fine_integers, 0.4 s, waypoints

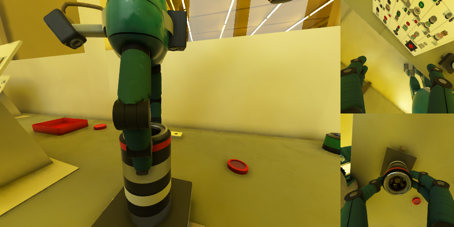R 320 -63 131, 0 0 -100, 95 -31 0, 51, tips 0 -35 146, 12 33 146, -12 34 146. L 361 329 308, 24 0 -97, 0 -100 0, 126, tips 0 75 145, 12 -74 147, -12 -74 147. Base. Camera 190 -38 192, 89 -39 -22, -40 -91 0
31960,-6262,13083,25386,18472,-80,5138,0,-3514,14553,1151,3318,14625,-1152,3351,14629,36090,32875,30774,-31174,69,-3746,12610,0,7514,14544,1152,-7407,14654,-1151,-7407,14654,0,0,0

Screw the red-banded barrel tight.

31974,-6271,13090,25405,18473,-64,5937,0,-3953,14563,1152,3808,14660,-1151,3843,14658,36145,32855,30779,-31175,68,-3740,12610,0,7514,14544,1151,-7408,14653,-1152,-7408,14653,1,22,-1
